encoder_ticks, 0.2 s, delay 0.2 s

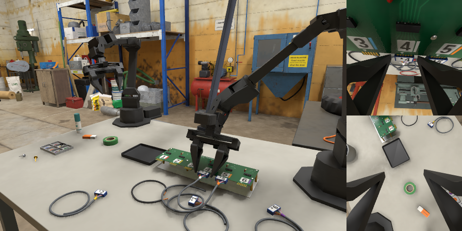R joints 29 -17 112 26 69 127, 306 -239 233, 6 50 -86, 97 -22 -5, 66. L joints 69 8 125 -49 51 114, 293 194 49, 59 11 -80, -19 98 -1, 45. Camera 727 508 357, -69 -67 -27, -70 72 -3
2379,1850,3320,2342,2828,3488,66,2835,2137,3474,1489,2631,3342,45

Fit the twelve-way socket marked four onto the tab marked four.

2379,1850,3320,2342,2828,3488,66,2851,2087,3450,1532,2692,3283,45
